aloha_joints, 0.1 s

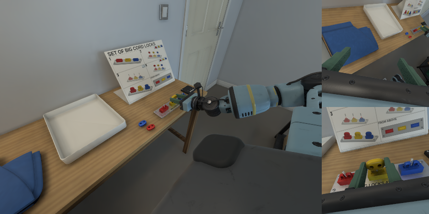R joints 103 97 -102 119 -39 -27 -56, 521 -500 837, 97 -1 -26, 0 -100 2, 40. L joints 82 62 2 118 -76 96 12, 455 322 1090, 48 -59 -65, -65 -74 19, 110. Torso joints 313. Base. Head -46 40. Camera 202 -61 1223, 53 -55 -64, -72 -70 0
[1.436, 1.084, 0.030, 2.063, -1.335, 1.675, 0.204, 1.00, 1.802, 1.691, -1.779, 2.073, -0.684, -0.480, -0.984, 0.37, 0.313, 0.000, 0.000, 0.000, -0.798, 0.701]

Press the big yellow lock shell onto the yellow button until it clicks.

[1.436, 1.084, 0.030, 2.063, -1.335, 1.675, 0.204, 1.00, 1.798, 1.683, -1.789, 2.064, -0.710, -0.488, -0.960, 0.28, 0.313, 0.000, 0.000, 0.000, -0.797, 0.701]
